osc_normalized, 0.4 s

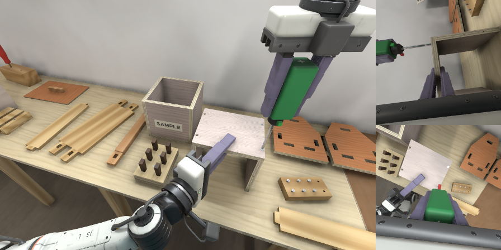R 426 -177 285, 2 0 -100, 1 -100 0, 42. L 454 -102 156, 76 -65 0, 0 0 -100, 12. Base. Head 0 43. Camera 149 1 498, 73 0 -68, 0 -100 0

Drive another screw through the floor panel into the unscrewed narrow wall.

[-0.001, 0.001, 0.071, 0.000, 0.000, 0.000, 0.51, 0.000, 0.000, 0.000, 0.000, 0.000, 0.000, 1.00, 0.000, 0.000, 0.000, 0.000, 0.000]
